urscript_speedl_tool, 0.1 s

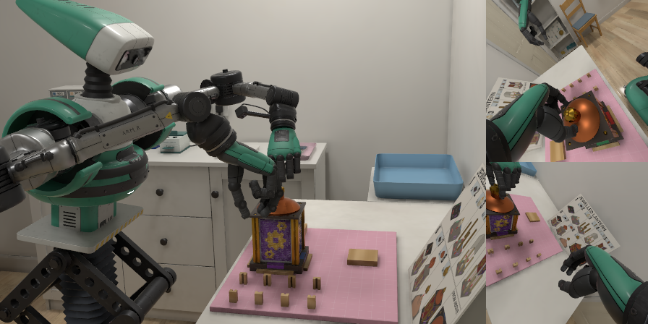R 6 324 973, 0 100 1, 96 -1 29, 16, tips 15 31 125, 24 62 125, 6 63 126, -10 40 66, -22 39 60. L 66 382 1307, 2 100 0, 10 0 99, 27, tips 15 -17 124, 15 -76 125, 6 -43 74, -10 -40 65, -21 -40 59. Base. Camera 585, -1 24 97, 100 4 0

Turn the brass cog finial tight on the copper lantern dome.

speedl(in_tool([0.000, 0.000, 0.000, 0.00, 0.00, 0.00]), a=5) # right
rq_move(211) # right
set_thumb([0.000, 0.000, 0.000]) # right
set_index([0.000, 0.000, 0.000]) # right
set_middle([0.000, 0.000, 0.000]) # right
set_ring([0.000, 0.000, 0.000]) # right
set_little([0.000, 0.000, 0.000]) # right
speedl(in_tool([0.002, -0.004, -0.002, 0.01, 0.04, -0.04]), a=5) # left
rq_move(182) # left
set_thumb([0.000, 0.000, 0.000]) # left
set_index([0.000, 0.000, 0.000]) # left
set_middle([0.000, 0.000, 0.000]) # left
set_ring([0.000, 0.000, 0.000]) # left
set_little([0.000, 0.000, 0.000]) # left
set_base([0.000, 0.000, 0.00])
